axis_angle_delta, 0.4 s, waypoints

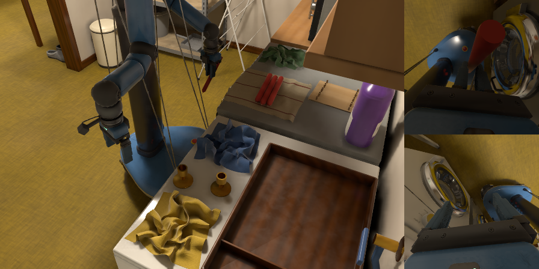R 172 -538 844, 0 0 -100, -94 35 0, 94. L 145 207 710, 0 0 -100, 96 -29 0, 20. Base. Camera 757 -1108 1610, -33 66 -67, 89 45 0

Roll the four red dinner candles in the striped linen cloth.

right position: 0.0 0.0 3.8
left position: 0.0 0.0 3.8; rotation: -0.96 -0.06 -0.29 0.4; gripper: 1.4
base: 0.0 0.0 0.0
